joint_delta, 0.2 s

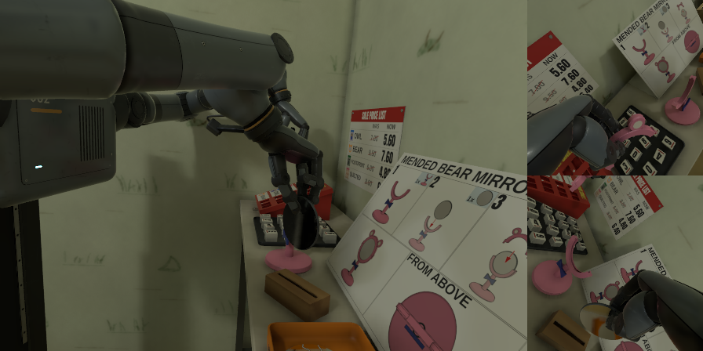R joints 78 54 -61 105 -117 64 -159, 555 11 177, 25 -14 -96, 69 72 8, 0, tips 17 38 123, 24 53 125, 6 54 124, -13 41 58. L joints 8 93 11 122 92 -79 37, 494 349 236, -19 -10 -98, -98 3 18, 5, tips 18 -35 122, 24 -58 124, 6 -57 124, -14 -43 56. Torso joints 614. Base. Camera 577 -504 309, -16 97 -17, 98 18 7

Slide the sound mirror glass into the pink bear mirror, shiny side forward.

R546480527470536563561500t502515495i499491496m500495498r500501498 L499499501500500500499495t505467484i499518492m500517491r500500500 B500500500
